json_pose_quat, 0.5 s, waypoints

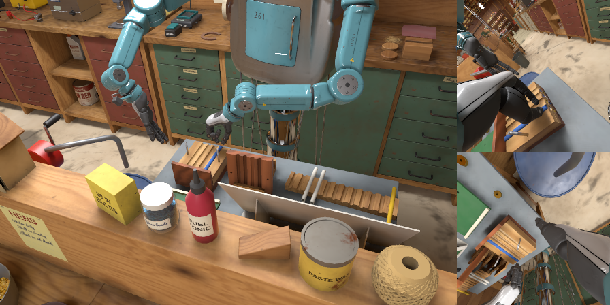R 476 -159 173, -35 89 -29, -6 -33 -94, 30, tips 55 104 74, 27 144 97, 4 153 102. L 385 -32 96, 1 0 -100, -25 97 0, 1, tips 15 -35 123, 16 -58 124, 7 -44 73. Base. Camera 1099 591 835, -59 -49 -64, -59 80 -6
{"right": {"position": [0.476, -0.159, 0.173], "rotation": [0.572, -0.800, -0.080, 0.163], "gripper": 0.030, "thumb": [0.055, 0.104, 0.074], "index": [0.027, 0.144, 0.097], "middle": [0.004, 0.153, 0.102]}, "left": {"position": [0.385, -0.032, 0.096], "rotation": [0.003, -0.129, 0.992, 0.000], "gripper": 0.001, "thumb": [0.015, -0.035, 0.123], "index": [0.016, -0.058, 0.124], "middle": [0.007, -0.044, 0.073]}, "base": [0.000, 0.000, 0.000]}

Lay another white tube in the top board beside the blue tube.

{"right": {"gripper": 0.029, "middle": [0.004, 0.153, 0.103]}, "left": {"position": [0.346, 0.146, 0.091], "rotation": [0.000, -0.117, 0.993, 0.001], "gripper": 0.005, "thumb": [0.015, -0.032, 0.124], "index": [0.016, -0.061, 0.125], "middle": [0.006, -0.044, 0.074]}}
